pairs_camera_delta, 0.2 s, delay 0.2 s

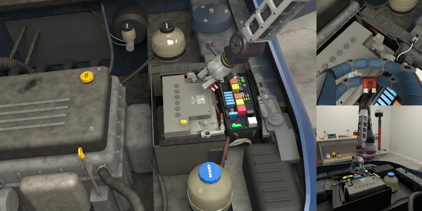R 168 -91 1234, -35 33 88, 72 -50 48, 0, tips 18 -9 130, 18 4 130, -18 21 131, -18 -21 131. Camera 889, -11 -69 -72

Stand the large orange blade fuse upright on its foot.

position x=+26 y=-8 z=+5 rotation rx=+6.1 ry=+6.1 rz=+11.0 grip=+1 thumb thumb_x=+0 thumb_y=+2 thumb_z=+0 index index_x=+0 index_y=-2 index_z=-1 middle middle_x=+0 middle_y=-3 middle_z=-1 ring ring_x=+0 ring_y=+3 ring_z=-1
